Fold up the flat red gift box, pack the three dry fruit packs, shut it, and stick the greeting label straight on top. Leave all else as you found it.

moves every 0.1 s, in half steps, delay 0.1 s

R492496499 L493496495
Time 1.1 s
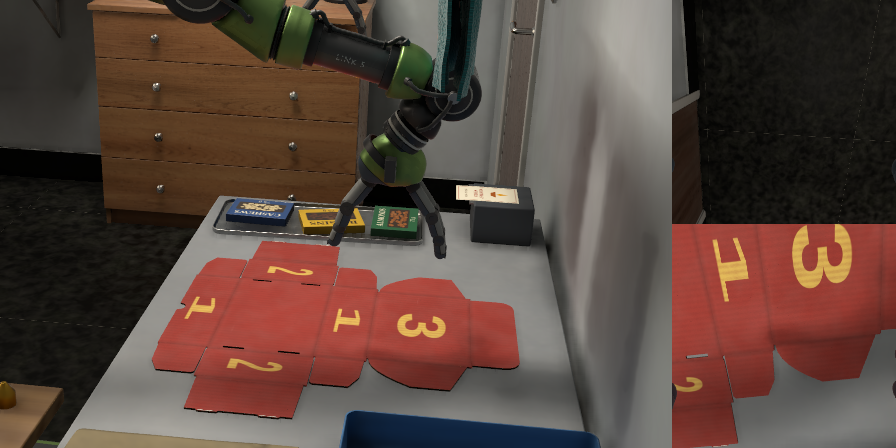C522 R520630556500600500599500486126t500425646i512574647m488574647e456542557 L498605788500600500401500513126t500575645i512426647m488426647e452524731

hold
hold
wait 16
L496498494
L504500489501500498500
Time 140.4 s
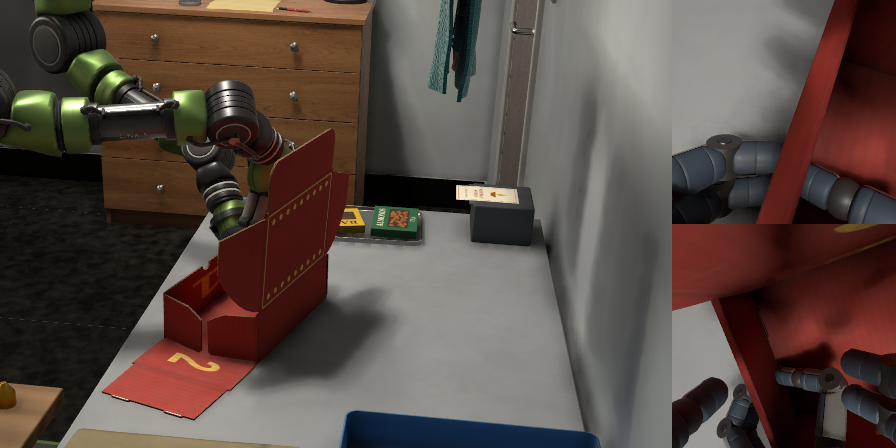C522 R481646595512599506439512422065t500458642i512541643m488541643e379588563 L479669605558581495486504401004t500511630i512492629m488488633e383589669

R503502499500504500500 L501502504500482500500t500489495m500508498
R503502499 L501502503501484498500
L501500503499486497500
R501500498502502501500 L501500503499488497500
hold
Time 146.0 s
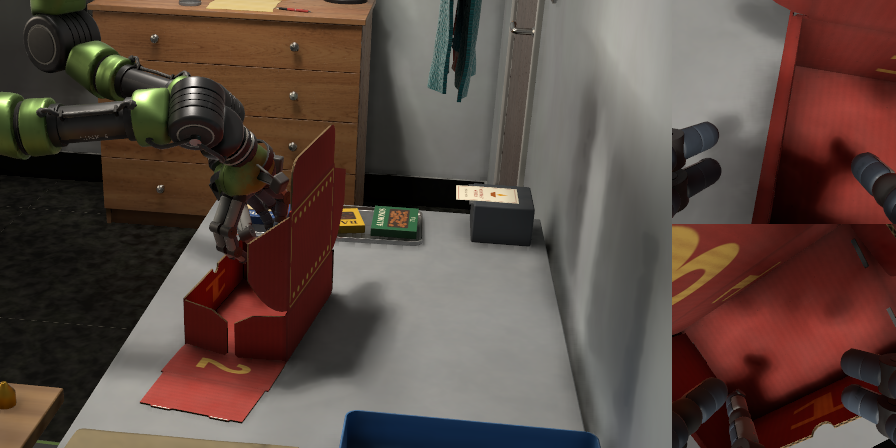C522 R474640574513599506434513426066t500458642i512541643m488541643e367589560 L477654605550586492481502402078t500549644i512454646m488455645e381589670

R463502443491492459500 L491472454507504517500
R463504447490492456500 L490476450507500517500
R465506448491492454500 L491480448507500517500
R467506448489492454500 L493480449507498517500
R467508448489492454500 L493482449507498517500
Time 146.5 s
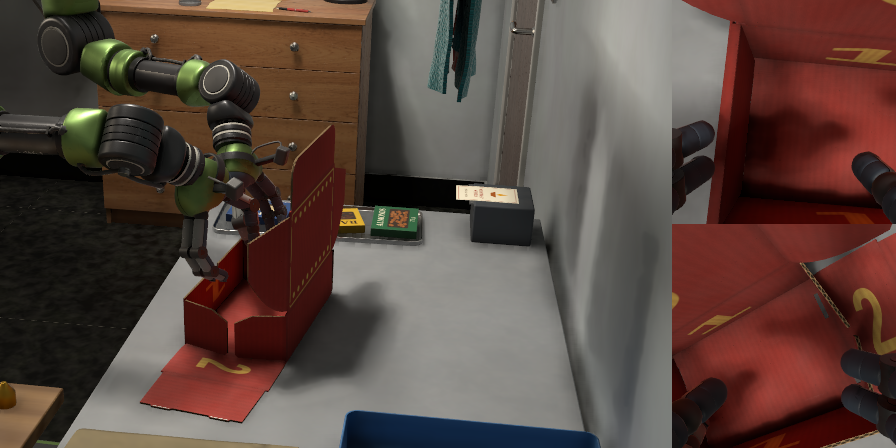C522 R466640558541591502444527422066t500458642i512541643m488541643e350587565 L475646595535593492473502404082t500550645i512451647m488451647e389588665

R469508449490492456500 L493488453507498517500
R478510448492492463500 L494518462504500514500
R491510448495496473500 L496554475503500510500
R502512452496498486500 L496592486
R511514455 L497612497
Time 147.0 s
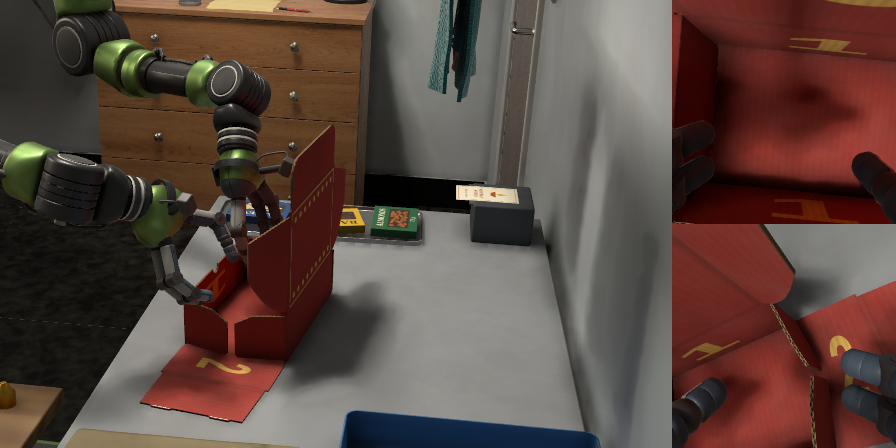C522 R462641546566575500459537417066t500458642i512541643m488541643e345585573 L474647585525597496474503403082t500550645i512451647m488451647e397586658

R520514460 L498610506
R526512467 L500594511
R531510473 L501566509
R532508475 L500544506
R542506472 L496532505
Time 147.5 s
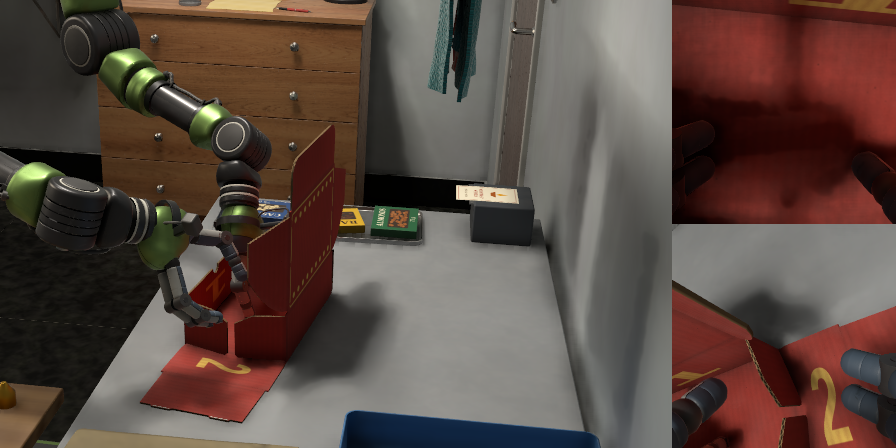C522 R466644538568573500460538417066t500458642i512541643m488541643e352587570 L474668585524597497474503403082t500550645i512451647m488450646e401585654

R552508465 Lm500502501
R559510464 L495532507
R559510464 Lt500501501
R558510467 L495532507m500504502
R553510470
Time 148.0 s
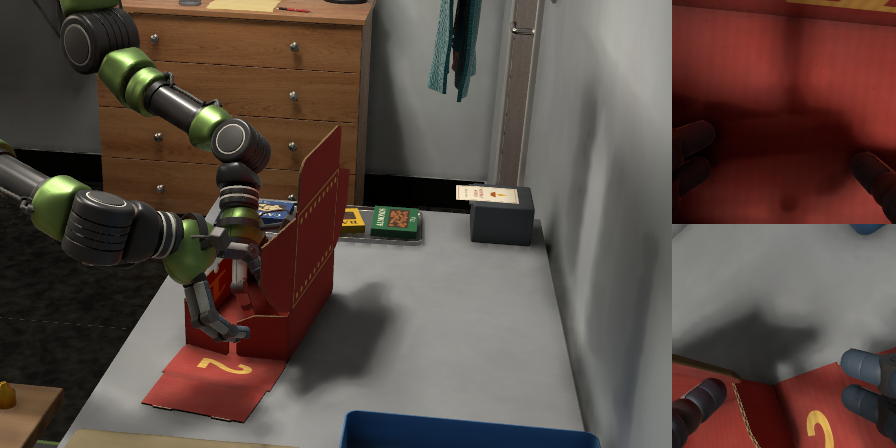C522 R476646531568573500460538417067t500457642i512541643m488541643e363588563 L474668585524597496474502403082t500549645i512451647m488449645e402585654

R545510475t500501500 Lt500502501
R534508482 Lm500505503
R523506489t500501500
Rt500501500 Lm500506503
Lt500502501
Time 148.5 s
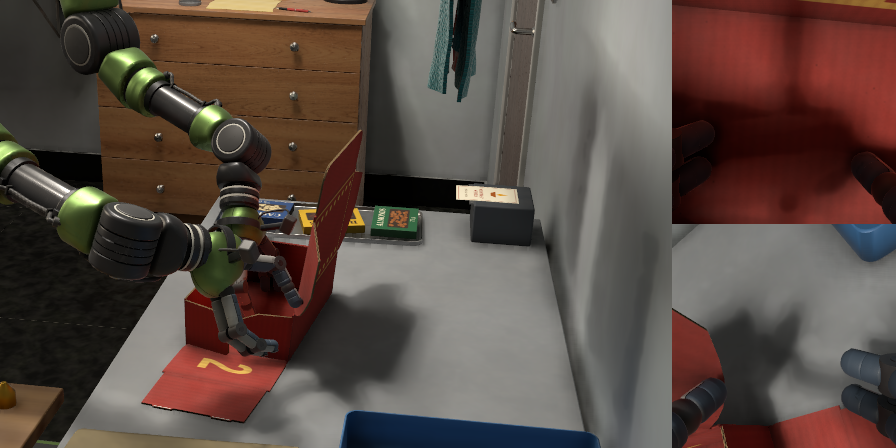C522 R485647526568573500460538417066t500458642i512541643m488541643e372588557 L474668585524597496474503403082t500549645i512451647m488449646e402585654

hold
Lm500507503
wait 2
R504502499 Lt500502501m500507502
R506504500t500499500 Lt500503501
R509504499 Lm500508502
hold
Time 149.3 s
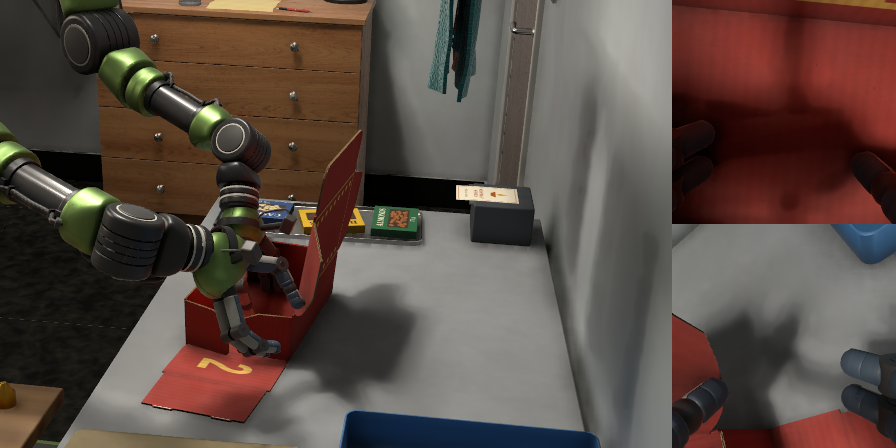C522 R485647526568573500460538417065t500459642i512541643m488541643e372588557 L474668585524597497474503403082t500550646i512451647m488450647e402585654

hold
Lm500508502
Rt500499500
R500504500t500504493i500495493m500495493
R484504498t500505493 Lm500509502
R463504496t500505493i500496493m500496493
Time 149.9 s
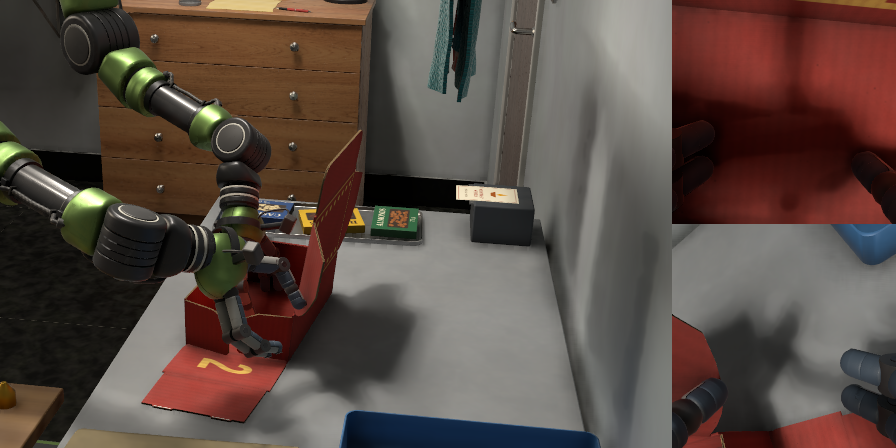C522 R486648526568573500460538417063t500459640i512539641m488540642e372588557 L474668585524597496474503403082t500550646i512451647m488450647e402585654

R440504490501502503500t500505493i500496493m500496493
R432506483502506507500t500502500i500499500m500498500
R440512477505512517500t500510497i500493498m500493498
R457520470506520525500t500517493i500488496m500488496 Lm500510502
R472524465508524530500t500502499i500498499m500498499
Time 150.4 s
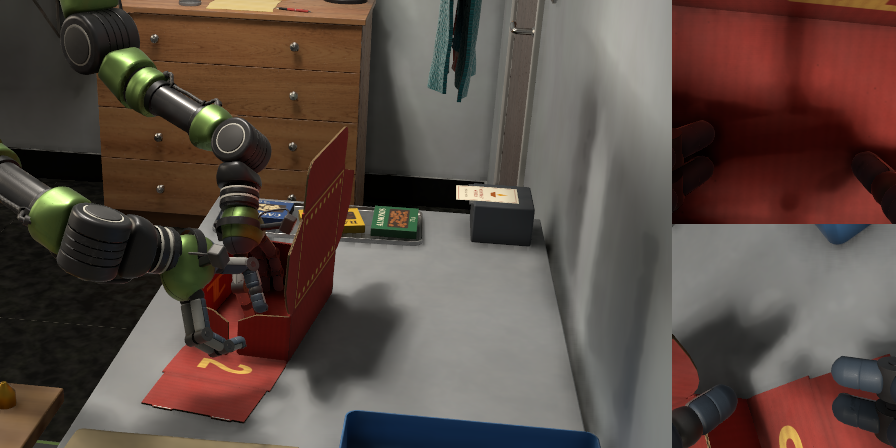C522 R475648524567575499457537418051t500466633i512534634m488534634e366589561 L474668585524597496474503403082t500550646i512451647m488450647e402585654

R478526460510526533500t500505495i500495496m500495496 Lt500503500
R480526459509528535500t500490501i500506499m500506499
R482528460509528535500i500505499
R482528462509528535500
R483528464510526533500
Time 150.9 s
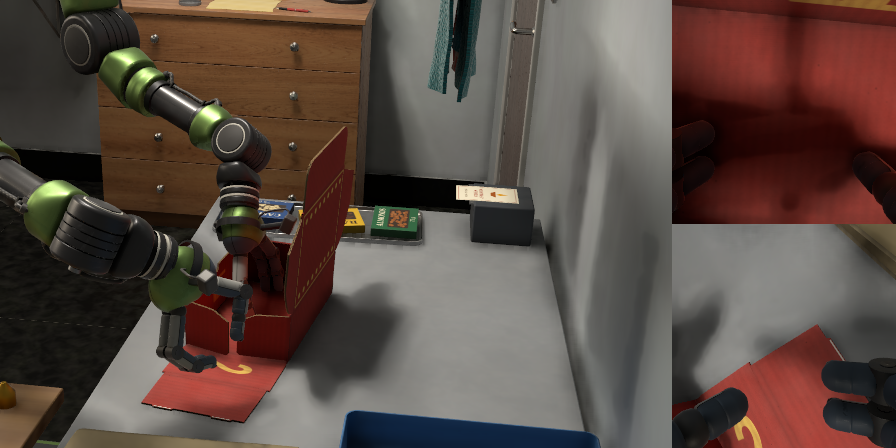C522 R467654515545589494433529431042t500470629i512529630m488529630e367589560 L474668585524597497474503403083t500550645i512451647m488450647e402585654

R485522469509522529500
R490516475507518522500
R495510485504510514500 Lt500502501
Lm500510502
hold
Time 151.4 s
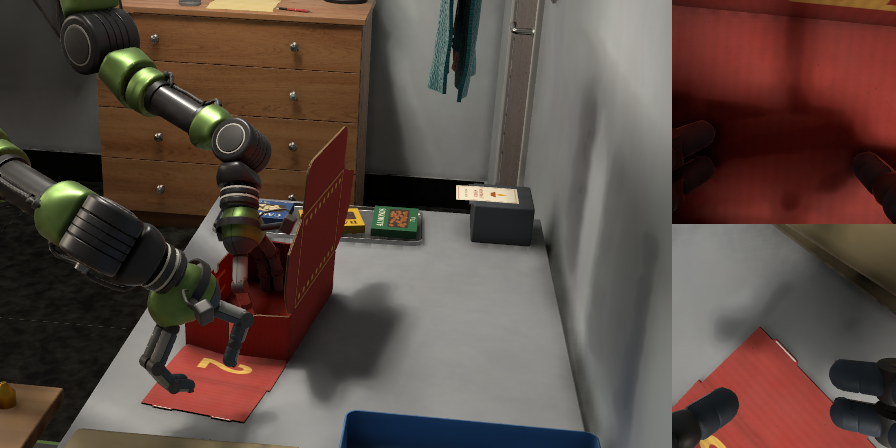C522 R463658509526596494419518444047t500467629i512532630m488532630e371588557 L474668585524597497474503403083t500550645i512451647m488450647e402585654

Lm500511501
hold
R503506499
R504518501
R506532502
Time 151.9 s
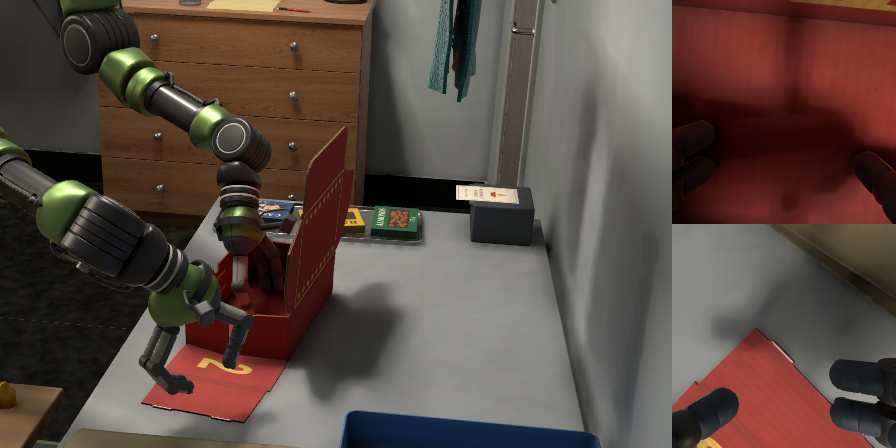C522 R463659509525597494419517444047t500467629i512532630m488532630e371588557 L474668585524597496474503403083t500551646i512451647m488451646e402585654

R507548505 Lm500511502
R507558505 Lt500501500
R507554505
R506542502
R504528501
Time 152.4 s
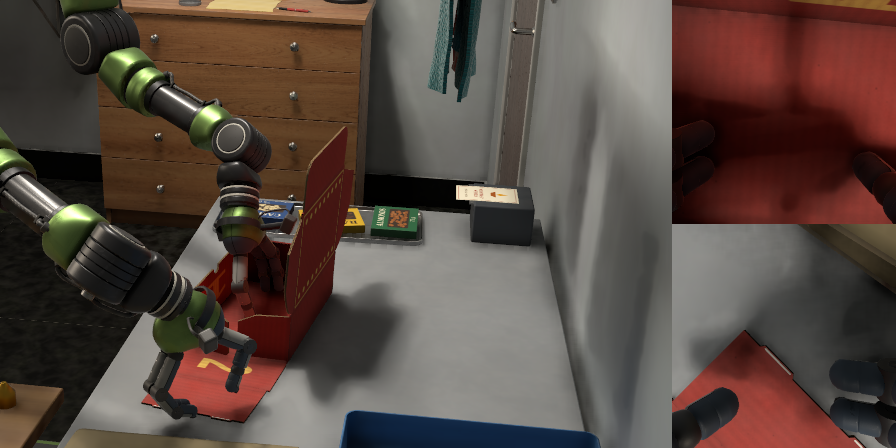C522 R464669510525597494419517444047t500467629i512532630m488532630e373588555 L474668585524597496474503403083t500550645i512451647m488450646e402585654

R502520501 Lm500512502
hold
Lt500501501
hold
Rm500501501
hold
R504504501 Lm500513502
R505506504m500501502
R506506506
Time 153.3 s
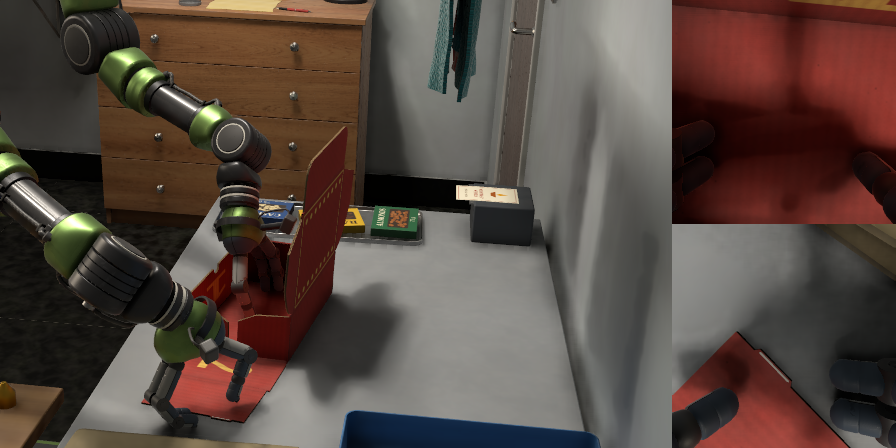C522 R464672510525597493419517444047t500467629i512532630m488532630e375588554 L474668585524597496474503403083t500550645i512451647m488450646e402585654

R507508511
R505508515 Lt500500501
R507508517 Lm500513502
R507508517
R505508515
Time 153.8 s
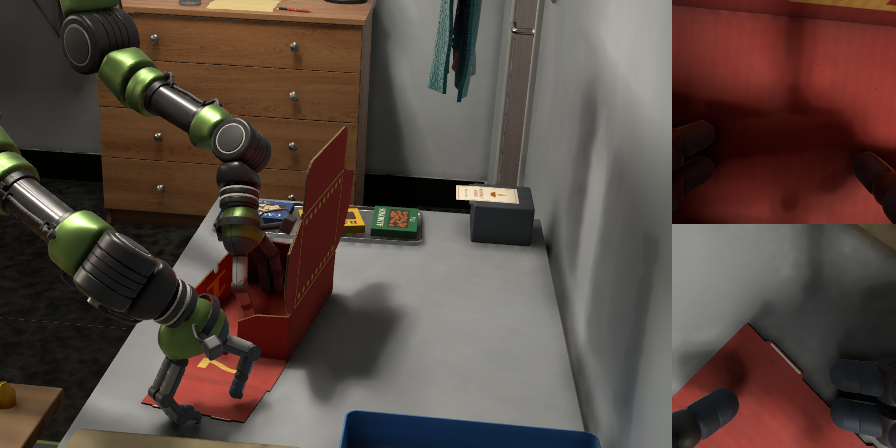C522 R465671512525597493419517444048t500467629i512532630m488533630e374588554 L474668585524597496474503403082t500550645i512451647m488450646e402585654

R503510516m500499502 Lm500514502
Rm500498502
Rm500497502
Rm500496502 Lt500501501m500515502
Rm500495502
Rm500494502
Rm500493502 Lm500516502
R500510513 Lt500501501
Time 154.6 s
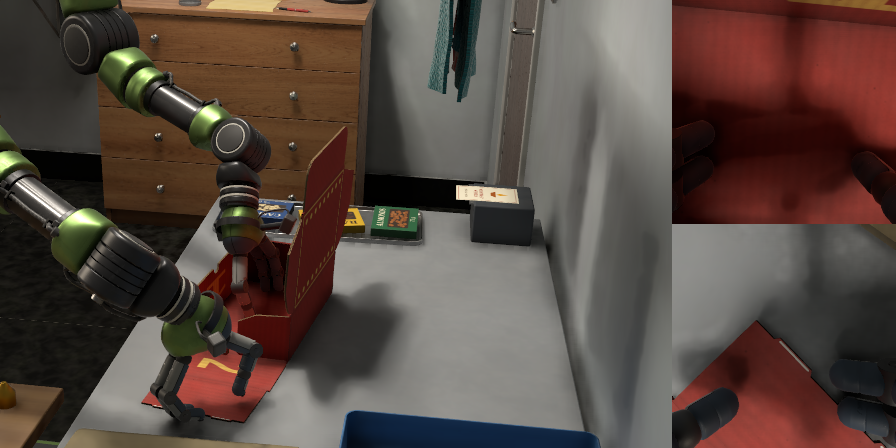C522 R466671513525597493419516443049t500467629i512532630m488536631e374588555 L474668585524597497474503403082t500550646i512451647m488450647e402585654

R500506513m500492501 Lm500516501
R502500513
R502494513m500490500
R501486515m500489498 Lt500501500m500516501
R500476517m500488497
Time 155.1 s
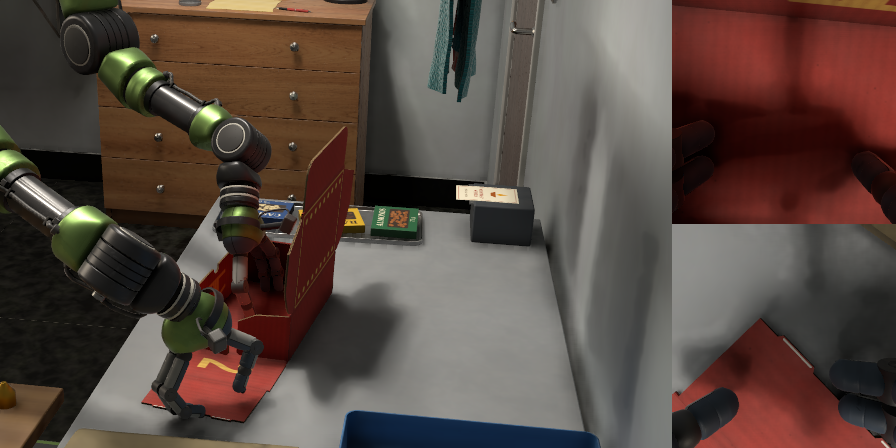C522 R466670513525597493419516443050t500467629i512532630m488537634e374588555 L474668585524597496474503403082t500550646i512451647m488450647e402585654

R503466522503502499500m500486495
R505460529505502498500 Lm500517501
R506460536506500496500m500484494
R506462542509498493500m500483493
R508468549512492489500m500482493 Lt500502501
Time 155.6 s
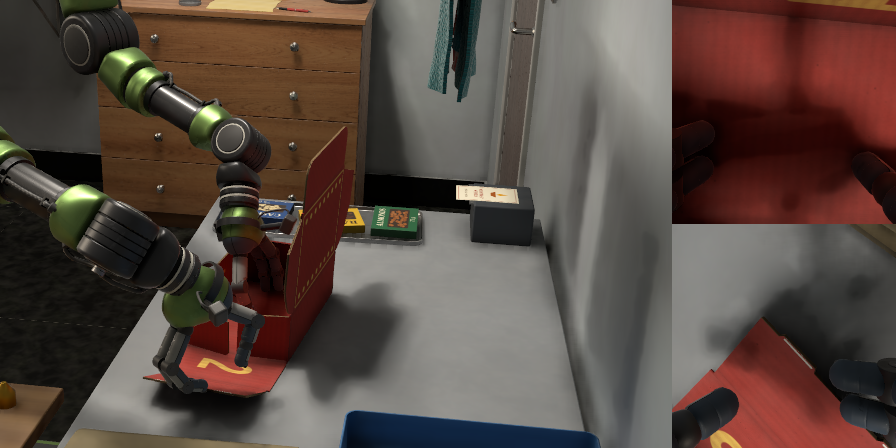C522 R467661516527596494420519442050t500467629i512532630m488537632e371588557 L474668585524597497474503403082t500550645i512451647m488450647e402585654

R509476554513488486500
R511484555517484483500m500486497
R512492551522482480500m500491500 Lt500501501
R510496544528484480500m500497501 Lm500517501
R504500537532484482500m500501502
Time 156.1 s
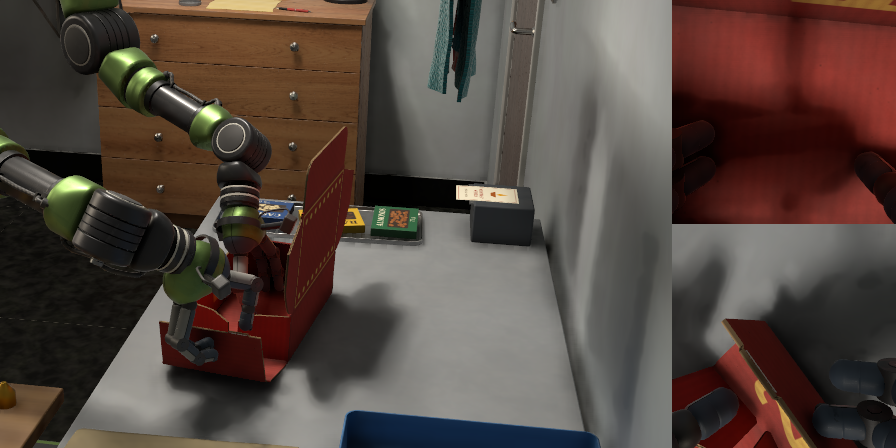C522 R468655527537592509430534437042t500467629i512532630m488521626e368589560 L474668585524597496474503403083t500552645i512451647m488452646e402585654

R503504529530488487500m500503503 Lm500516501
R503504520522490491500m500505503 Lt500499501
R502504511515496495500m500506503
Rm500506502 Lt500499501
Rm500506502
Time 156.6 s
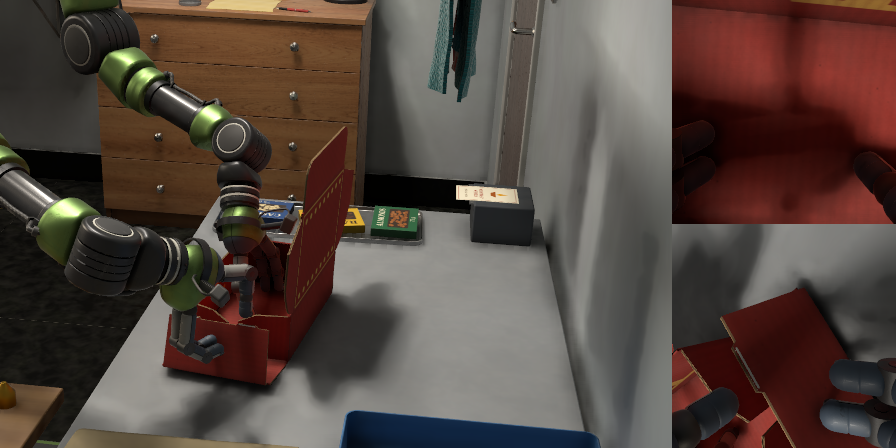C522 R468655533544586527438551440045t500467629i512532630m488527630e370588558 L474668585524597496474503403083t500551646i512451647m488451646e402585654

Rm500505501 Lt500498501
hold
hold
hold
hold
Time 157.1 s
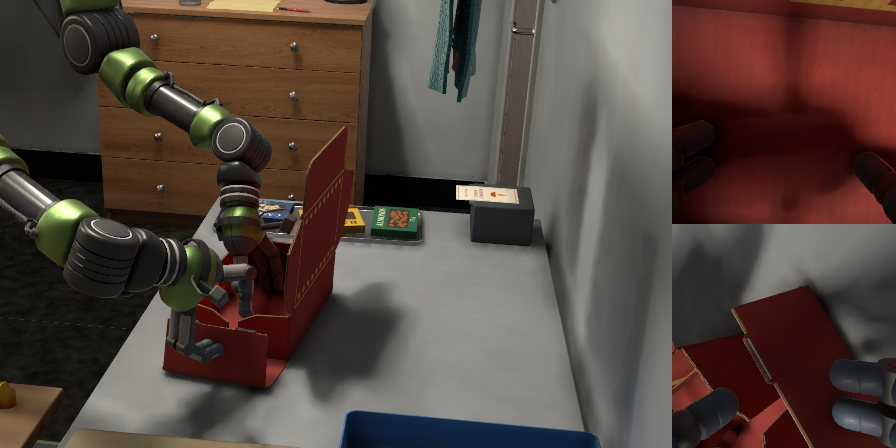C522 R468655533544586528438551440048t500467629i512532630m488533631e370588558 L474668585524597496474503403083t500551646i512451647m488451646e402585654

R501510498496494501500
R498518495489486502500 Lt500498501
R495530490482476504500m500499500
R494538487475470504500 Lt500497501
R491542488473466503500
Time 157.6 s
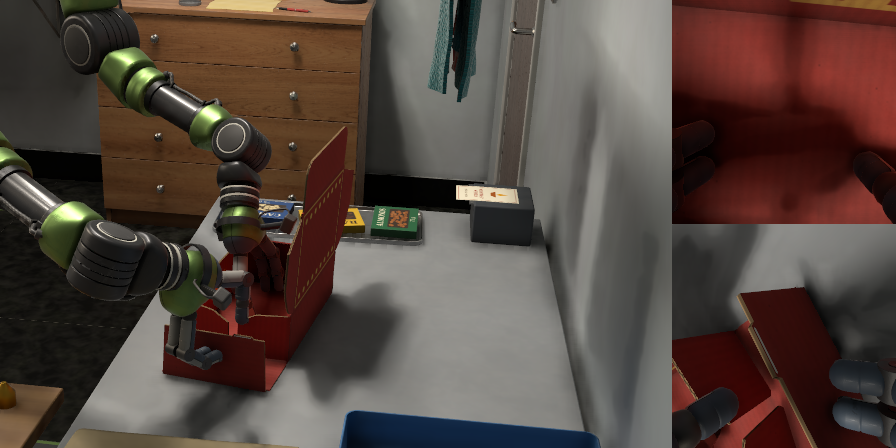C522 R467658532540588525444545431048t500467629i512532630m488533631e372588556 L474668585524597496474503403083t500551646i512451647m488451646e402585654

R492542493473464505500m500498500
R494544500475464506500
R495542507475464506500 Lt500497500
R497530509479466505500
R498512512482472502500m500498499 Lm500517502
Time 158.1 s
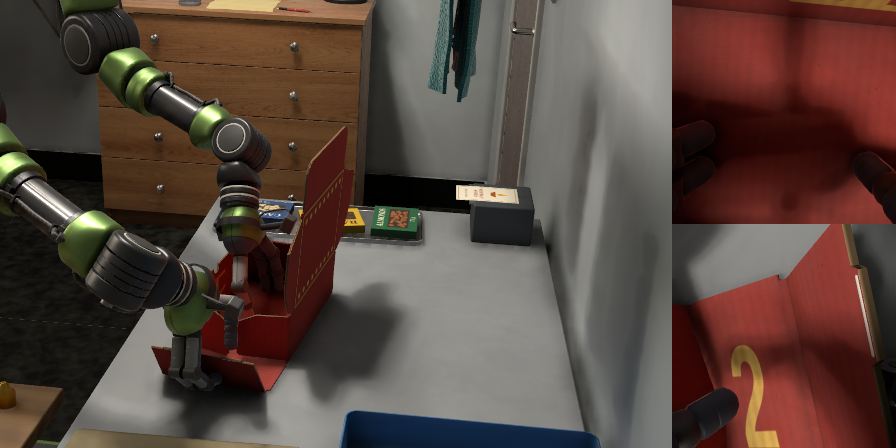C522 R465667531532593517465528411048t500467629i512532630m488532631e377588553 L474668585524597496474503403083t500551645i512451647m488451646e402585654

R502486513492484497500
R504464518498494493500i500499500 Lt500497501
R507448522503500491500
R508444526504502489500
R511444529505504487500i500498500 Lm500518501
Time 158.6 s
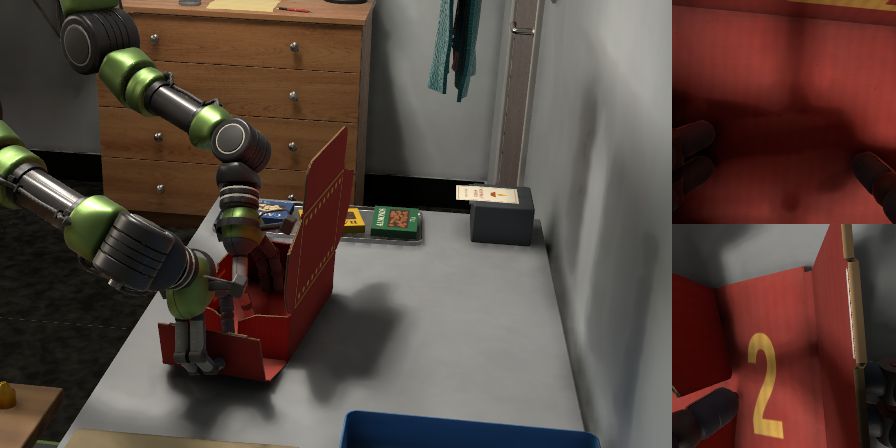C522 R465662534534593515474525407048t500467629i512533631m488532631e375588555 L474668585524597497474504403082t500550645i512451647m488450647e402585654

R513448534505504487500
R516452539505504487500i500499500
R516456544505504487500m500497499 Lt500497502m500519501
R517462548505504485500m500496499
R518468553507504486500
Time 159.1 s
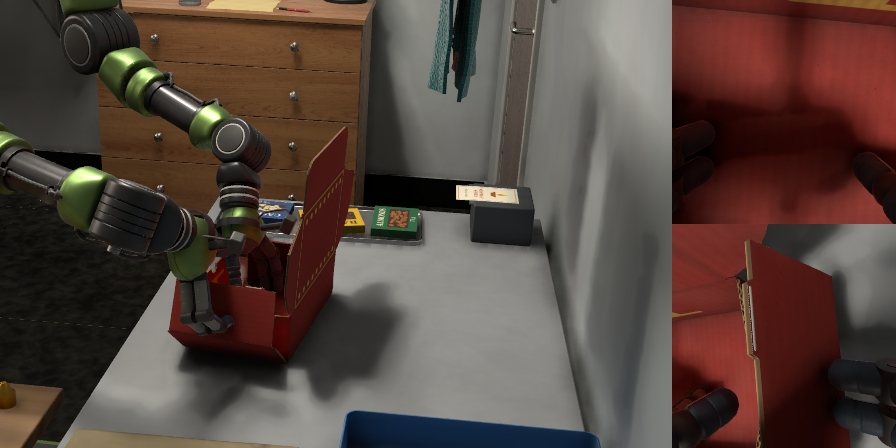C522 R468650543543589517474530408048t500467629i512531631m488533631e368589560 L474668585524597497474503403082t500550645i512451647m488450647e402585654

R517472555511502487500m500496500
R519476555515502488500i500501500m500496500 Lt500497501
R519482555520502490500 Lt500498500m500512501
R519486555526500492500 Lt500495500i500504500m500507500
R517492548527498495500 Lt500492500i500507500m500508500
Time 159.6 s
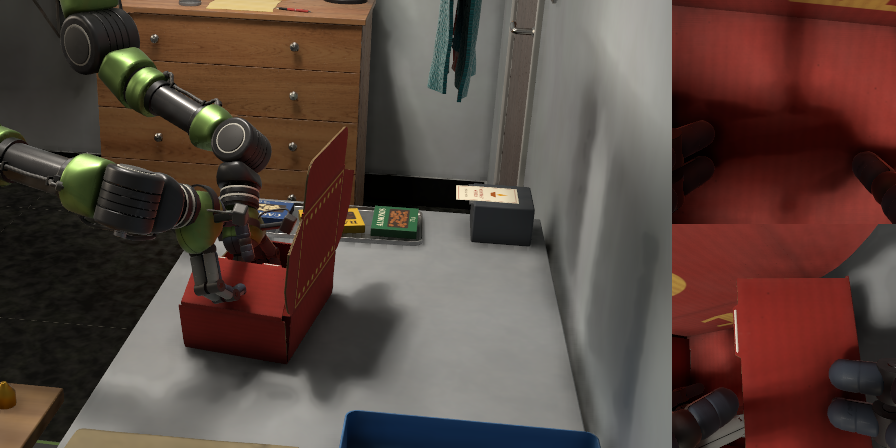C522 R471644555551582524476541412047t500467629i512532631m488530630e363588562 L474668585524597496474503403082t500550646i512451647m488450646e402585654

R515494537524498498500m500499500 Lt500490500i500507500
R510498520515498499500 Lt500494500i500503500m500508501
R505500510m500501500 Lt500496501i500499500m500507502
Lt500498501i500497500m500506502
Rm500502500 Lt500499501i500497500
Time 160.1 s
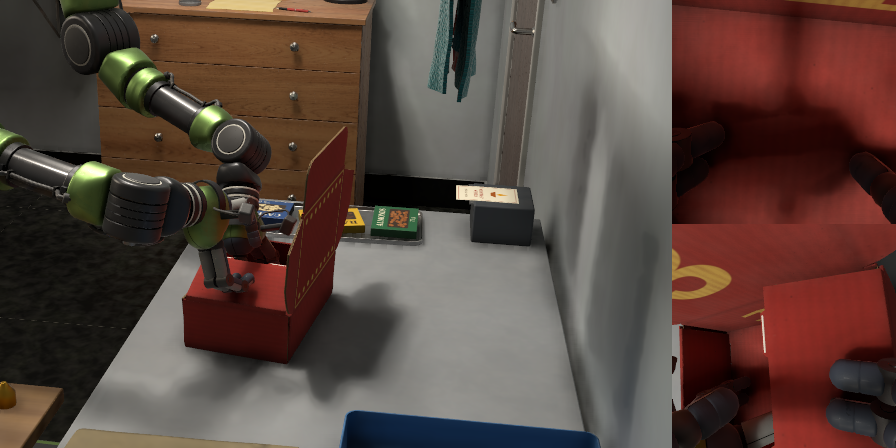C522 R473643561552577535477553418046t500467629i512532631m488530630e364589562 L474668585524597496474502403079t500548645i512456647m488448645e402585654

Li500497500m500505502
Lt500500501
Rm500502501 Li500498500
Lm500504502
R502504501 Lt500500501
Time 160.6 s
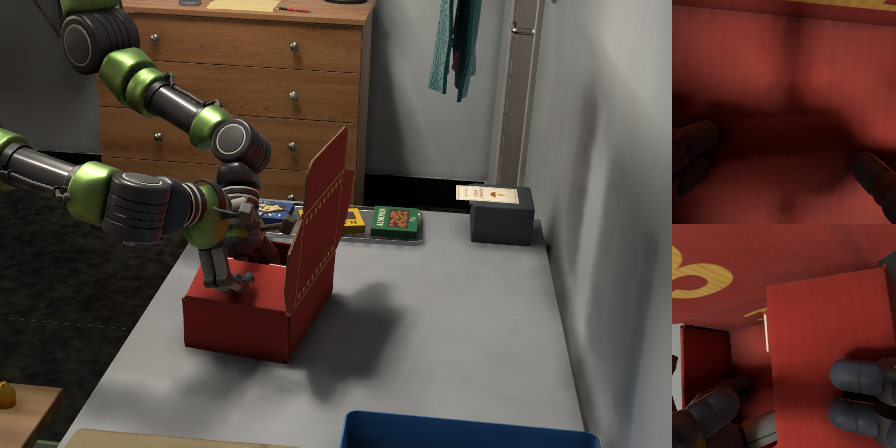C522 R473643561552577536478553418047t500467629i512532631m488531630e364589562 L474668585524597496474502403081t500549645i512453647m488448645e402585654

hold
Rm500502501
Li500499500
Lt500500501
hold
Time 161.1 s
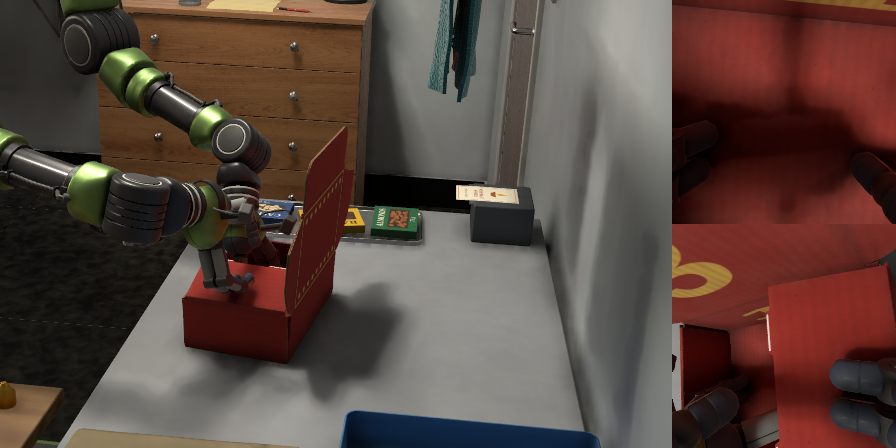C522 R473643561552577536478553418048t500467629i512532631m488532631e364589562 L474668585524597496474502403081t500549645i512452647m488449645e402585654

hold
R496500494497496497500
R488498485493490495500
R480494474486480491500
R473490463481474489500
R468490451480476491500m500501500
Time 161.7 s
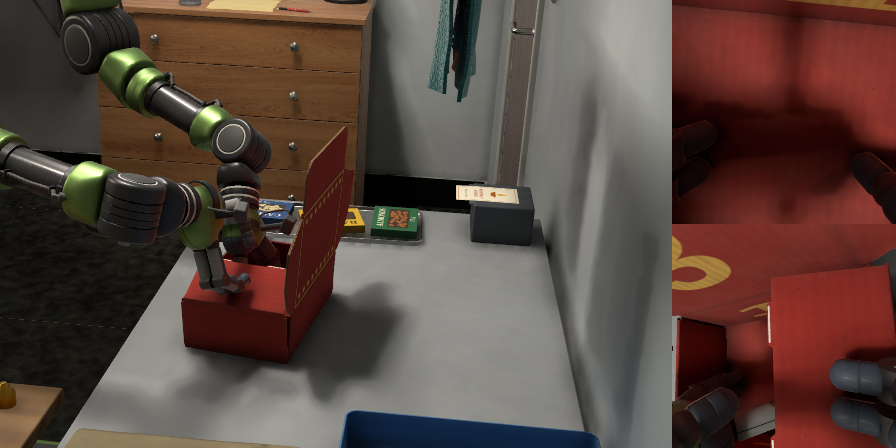C522 R471642559553577535483550415048t500467629i512532631m488532631e364589562 L474668585524597496474502403081t500549645i512452647m488449645e402585654

R464492439483482494500
R464496426488490498500
R465498420492496499500
R470500428496500501500m500499499
R478502441497502501500
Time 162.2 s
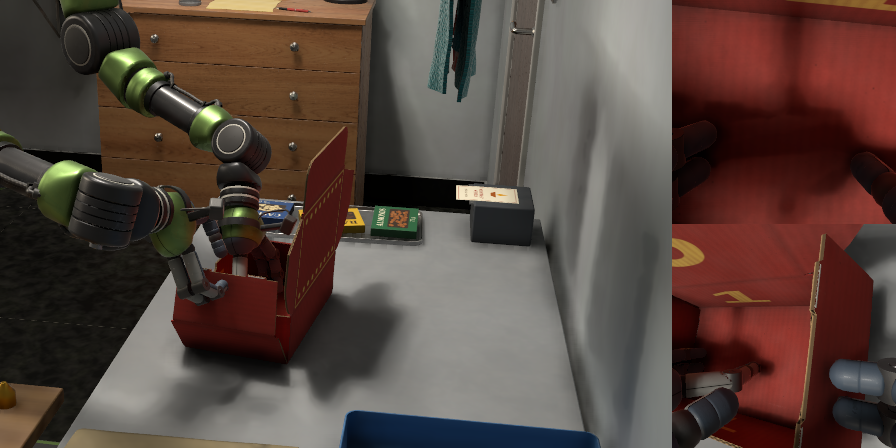C522 R463640546553578533497540409048t500467629i512532631m488533631e365589562 L474668585524597496474502403081t500549645i512452647m488449645e402585654

R488502466m500499500
R497500484
hold
hold
hold
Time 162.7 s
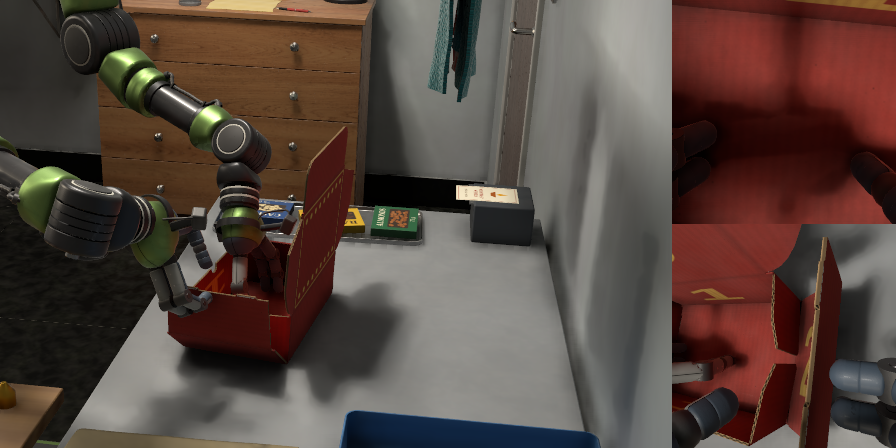C522 R459640538553579532496539408048t500467629i512532631m488532631e366589561 L474668585524597496474502403081t500549645i512452647m488449645e402585654

hold
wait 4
R492496480497502503500
R479492457494504504500
R465492424492504506500
R460502403492504506500
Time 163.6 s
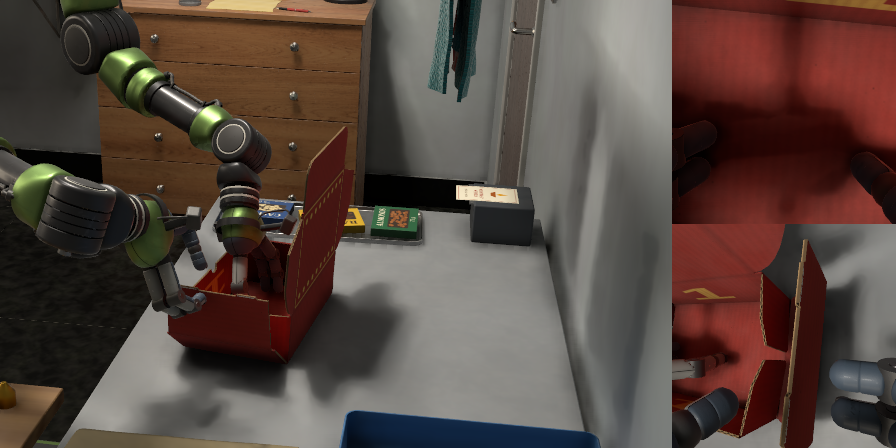C522 R457639534552580529494537407048t500467629i512532631m488532631e366589561 L474668585524597496474502403081t500549645i512452647m488449645e402585654

R463526400
R474554417501500504500
R488580462509496503500
R504588508518492502500
R514574550521490501500
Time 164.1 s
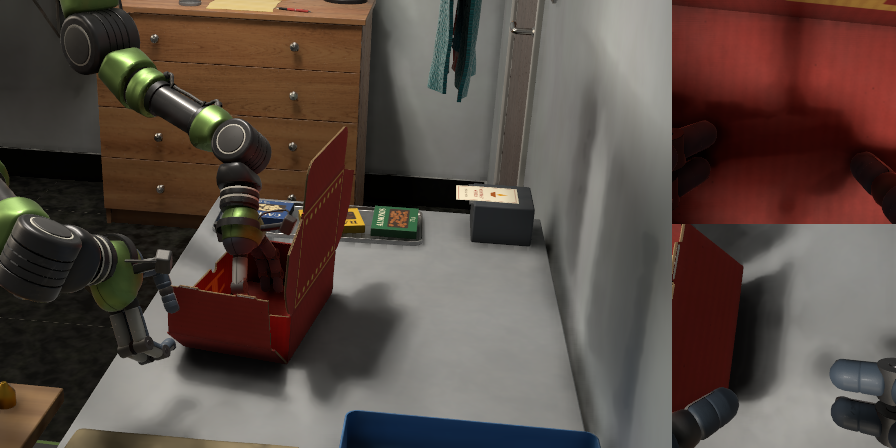C522 R451648517550581530494538408048t500467629i512532631m488532631e372588553 L474668585524597496474502403081t500549645i512452647m488448645e402585654

R522548571522490499500
R523520578520490498500
R520500575517492500500
R520490569515494499500
R519486566515494501500
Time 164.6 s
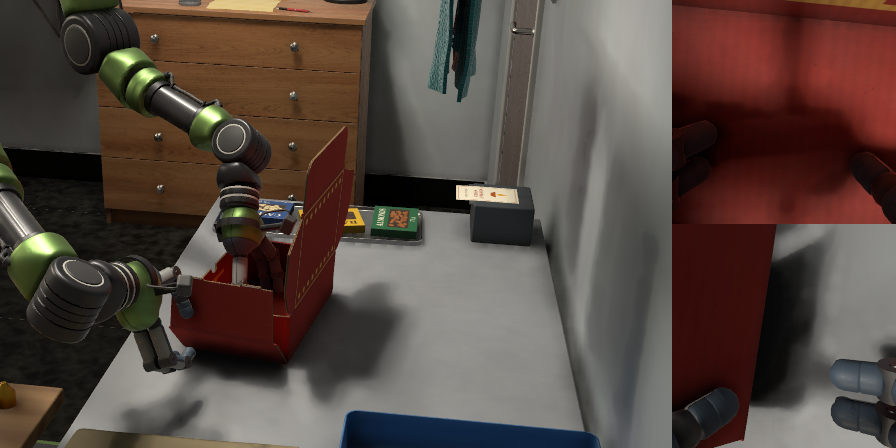C522 R454656532548575545500552414048t500467629i512532631m488532631e376588550 L474668585524597496474502403081t500549645i512452647m488448645e402585654

R519484562515494501500
R516484557515494501500
R516488552515494501500
R515494548513494500500
R515500543511496500500
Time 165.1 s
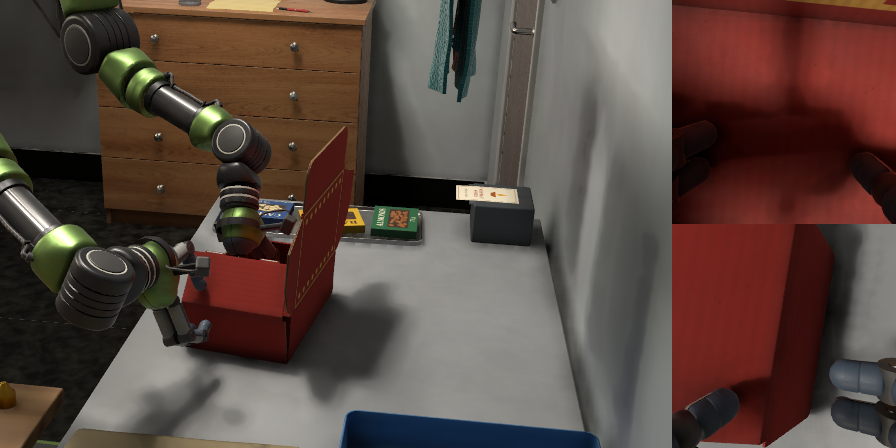C522 R457652545545570555504560420048t500467629i512532631m488532631e375588553 L474668585524597496474502403081t500549645i512452647m488448645e402585654

R514504539509498499500
R513508536
R510510531504498499500t500499501
R508510524
R507508517
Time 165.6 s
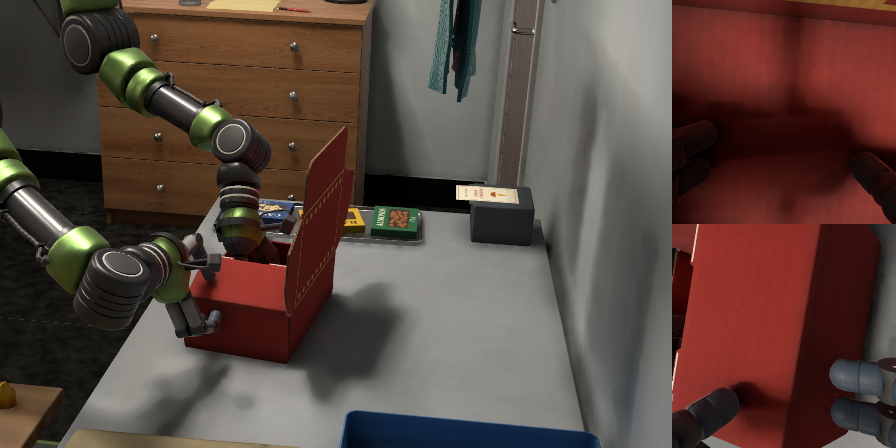C522 R459653553544567560506564424048t500467629i512532631m488532631e375588553 L474668585524597496474502403081t500549645i512452647m488448645e402585654

R505506510
R504504506
hold
hold
hold
R504506501494502500500t500505500i500495500m500495500
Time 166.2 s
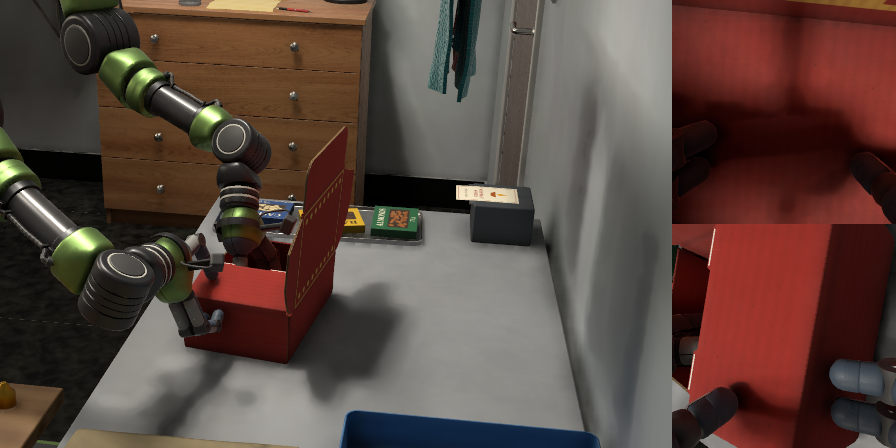C522 R460654555544566560506565424048t500467630i512532631m488532631e376588554 L474668585524597496474502403081t500549645i512452647m488448645e402585654

R504510501485506501500
R505518504477510500500i500495500m500495500
R505522504470514502500t500506499i500495500m500500499
R506526502466516501500t500501499i500499500m500499500
R506526500464516500500t500503498i500499499m500498499
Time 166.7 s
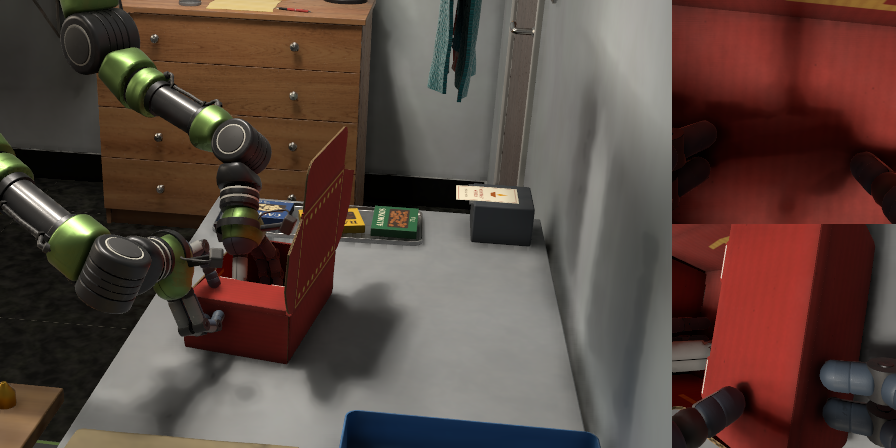C522 R460656555547574547501553415039t500471630i512527631m488528630e371588557 L474668585524597496474502403081t500549645i512452647m488448645e402585654

R506530500463516502500t500503499i500498499m500497499
R508528501463518502500t500504499
R507524498464518500500m500498500
R505520498468516500500i500498500m500498500
Rt500502500
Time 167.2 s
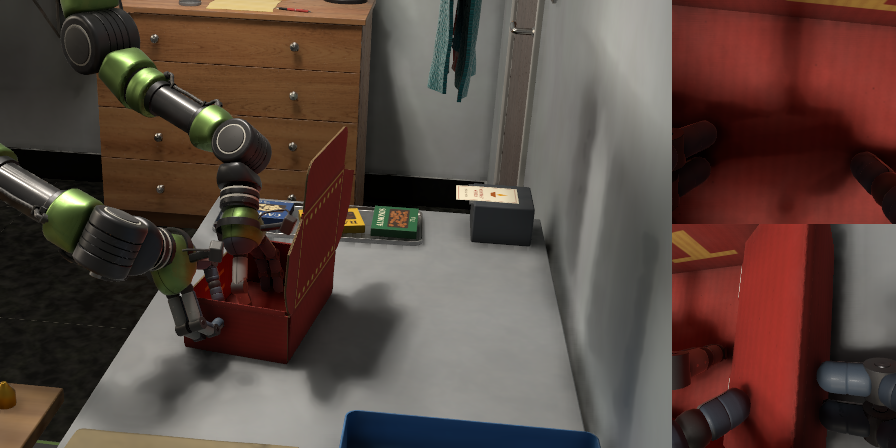C522 R461661554551584520489529405034t500474628i512525630m488525630e361588563 L474668585524597496474502403081t500549645i512452647m488449645e402585654

Rm500498500
Rt500502500i500498500
hold
R503502499t500502500 L503502499500500500500
Rt500503500i500498500m500498500
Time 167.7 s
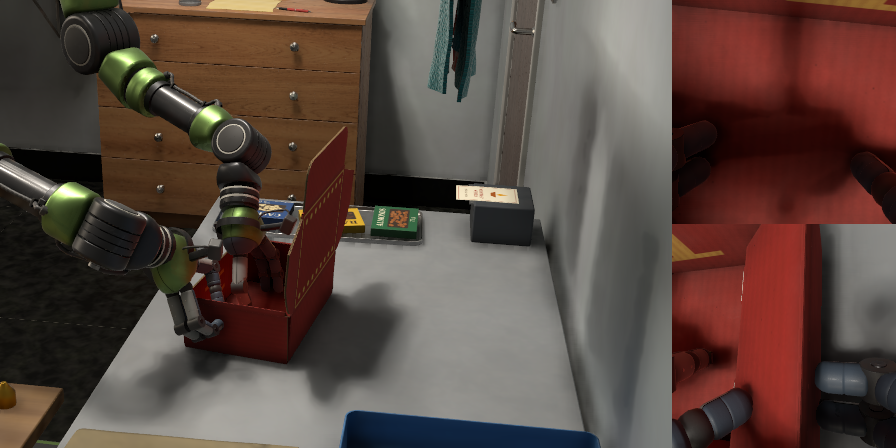C522 R461662554552585513486523404031t500475628i512524630m488524630e358588564 L474668585524597496474502403081t500549645i512452647m488449645e402585654

hold
Rt500504499i500497499m500497499
Rt500505499i500496499m500496499
hold
Rt500505498i500496499m500496499 Lm500502500
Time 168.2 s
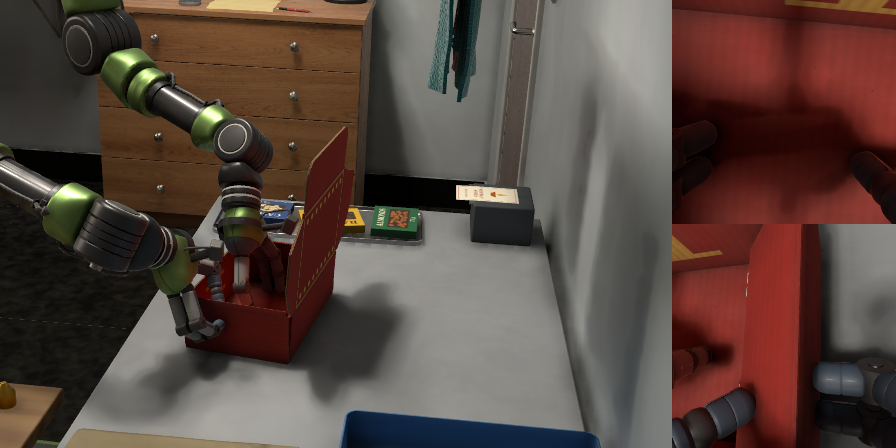C522 R462662554552585513486523404027t500478628i512522630m488522629e358588565 L475668584524597496474503403081t500549646i512452647m488449646e402585654

hold
Rt500503500i500497500m500497500
R499500502498500499500t500500501i500499501m500499501 L496512505
R495500502496502499500t500499501 L490530509
R495506502489506500500 L488538511
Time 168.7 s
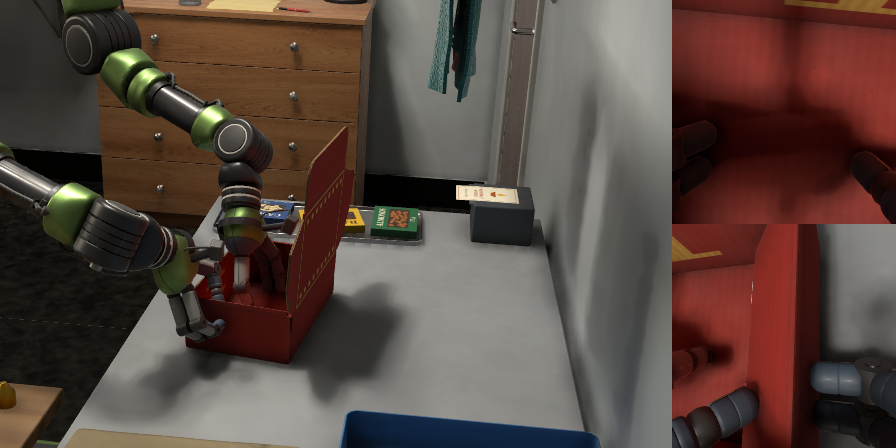C522 R462662554552585513486523404025t500479628i512521630m488521630e358588565 L475668584524597496474502403081t500549646i512452647m488449646e402585654

R497514501478512501500m500499500
R502520501471516503500i500500499
R504524501467518503500 L488538511503500503500
R506522500469518504500t500499501i500501500m500500499
R504518499474516502500m500501500
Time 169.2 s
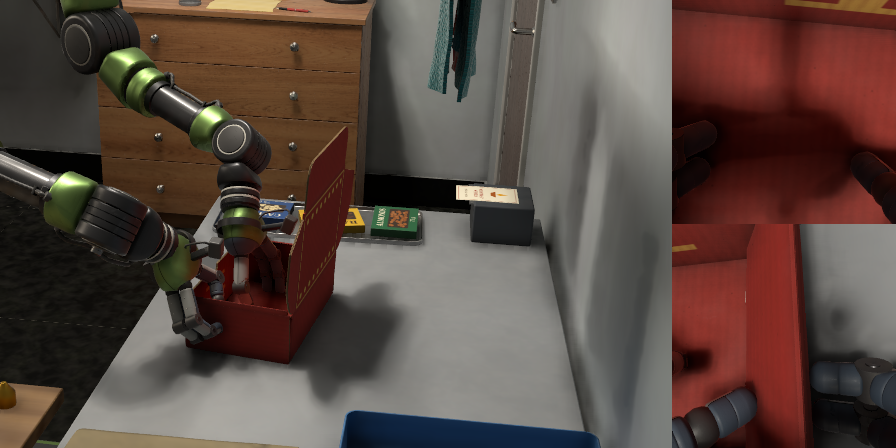C522 R461665554551586493477506403027t500478629i512522630m488521631e353587565 L475668584526597495474502403082t500549645i512452647m488449644e402585654

R505512498483510500500
hold
hold
hold
Rt500501500i500499500m500499500 L488532511t500494500i500505500m500509502
R501504496t500506497i500496498m500495498 L488528511t500487500i500511500m500514502
